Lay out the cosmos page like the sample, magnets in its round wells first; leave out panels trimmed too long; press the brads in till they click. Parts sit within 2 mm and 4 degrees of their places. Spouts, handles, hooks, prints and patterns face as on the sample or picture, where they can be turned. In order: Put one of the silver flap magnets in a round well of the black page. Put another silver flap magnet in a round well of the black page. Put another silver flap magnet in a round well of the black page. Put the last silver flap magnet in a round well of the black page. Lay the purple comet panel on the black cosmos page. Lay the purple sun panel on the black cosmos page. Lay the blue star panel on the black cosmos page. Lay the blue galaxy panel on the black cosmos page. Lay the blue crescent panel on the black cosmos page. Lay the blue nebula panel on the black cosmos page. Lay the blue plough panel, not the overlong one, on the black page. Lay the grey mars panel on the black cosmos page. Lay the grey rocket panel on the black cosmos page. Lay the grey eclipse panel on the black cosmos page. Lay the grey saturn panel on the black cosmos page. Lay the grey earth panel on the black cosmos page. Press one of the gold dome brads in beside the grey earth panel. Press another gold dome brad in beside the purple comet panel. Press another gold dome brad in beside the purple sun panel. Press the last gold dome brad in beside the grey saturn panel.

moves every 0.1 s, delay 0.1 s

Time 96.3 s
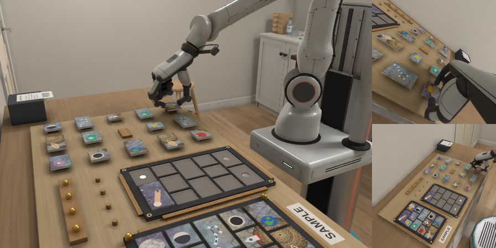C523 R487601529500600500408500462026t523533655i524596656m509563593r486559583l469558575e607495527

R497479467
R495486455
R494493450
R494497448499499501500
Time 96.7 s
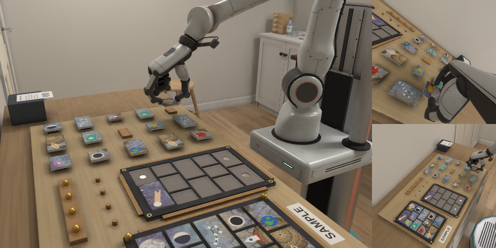C523 R485594514500600501408500462026t523533655i524596656m509563593r486559583l469558575e611496528

R495499447
R495500447499499502500
R494500448
R495500448499499501500
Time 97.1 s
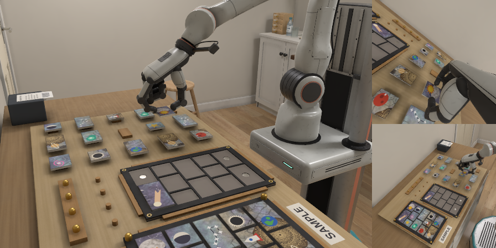C523 R482593492499600502408499461026t523533655i524596656m509563593r486559583l469558575e607495531

R495500447499499501500
R495500448
R494500448
R494500448499499501500
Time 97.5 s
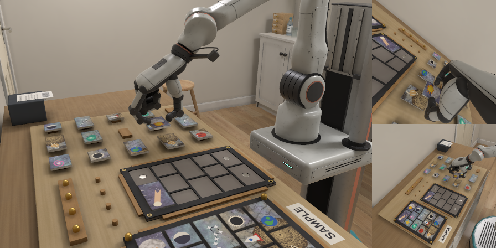C523 R479593469498600502408499460026t523533655i524596656m509563593r486559583l469558575e598495529

R495500449499499502500
R495501449
R495502448
R495503450499499501500
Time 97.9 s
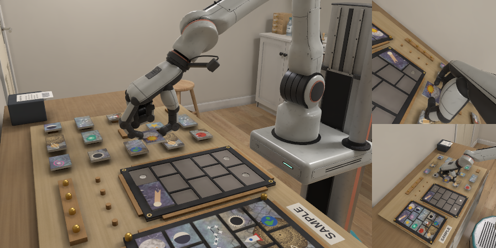C523 R477594446497600502409498460026t523533655i524596656m509563593r486559583l469558575e588496521

R495506455
R495509461
R497512470499499501500
R498513479
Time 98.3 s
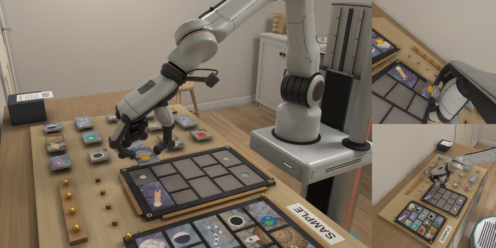C523 R474597427496600502409497459026t523533655i524596656m509563593r486559583l469558575e578499511

R499513488
R499511496499500501500
R500506500
R500503502
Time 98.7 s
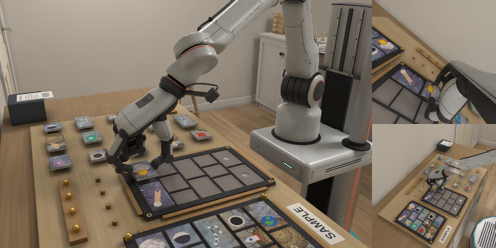C523 R474602422495600502409496458026t523533655i524596656m509563593r486559583l469558575e574501506

hold
hold
R501499501
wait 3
R500498502
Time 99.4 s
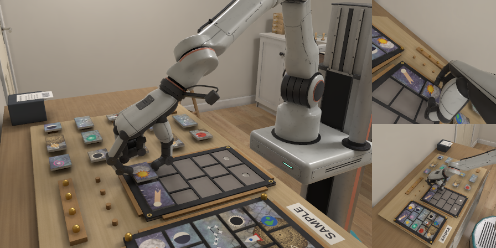C523 R474603422495600502409496458026t523533655i524596656m509563593r486559583l469558575e574501506

hold
hold
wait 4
R501502502498501501500
R501505502497501502500
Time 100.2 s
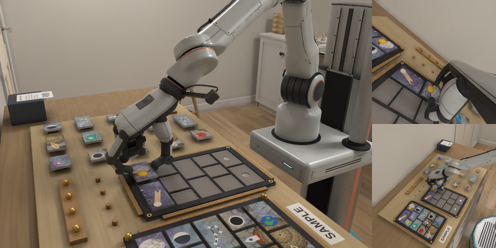C523 R473603422495600502409496458026t523533655i524596656m509563593r486559583l469558575e574501506

R501504501
R501502501
R502501500
R503501500t500503500
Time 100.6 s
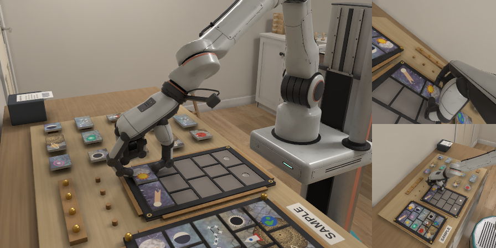C523 R474604422493600499409493459026t523533655i524596656m509563593r486559583l469558575e575501506

Rt500501500i500499500
Rt500499500i500501500
Rt500498500i500502500
Rt500497500i500503500
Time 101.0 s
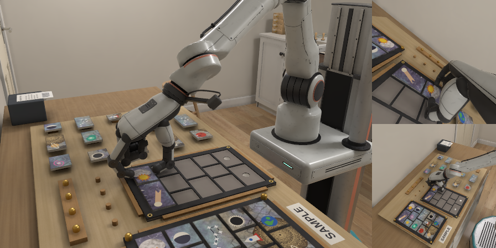C523 R474605422493600499409493459026t523533655i524596656m509563593r486559583l469558575e575501506

Rt500499500i500503500m500499506r500499503l500499502
Rt500501500i499502500m500499508
Rt500502499m500500508l500499502
Rm500500506r500500503l501500502
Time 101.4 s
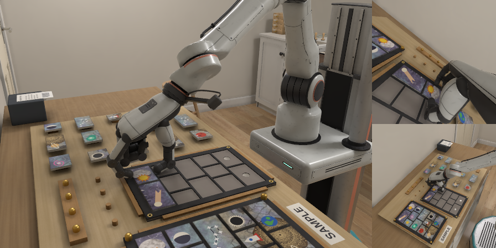C523 R474605422493600499409493459029t523531655i524600656m509562598r486558585l469557577e575501506

Rm500500504l501500502
Rr500500503l501500502
Rm500500501r500500503l500500502
Rm500500501r500500503l500500502
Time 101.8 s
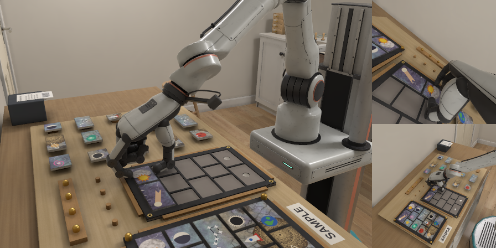C523 R474605422493600499409493459028t523532654i523600656m509562605r486558588l469557580e575501506

R501498501r500500503l500500502
R501494501l501500502
R501488502t500499502i500502502r500499502l501500502
R500481509
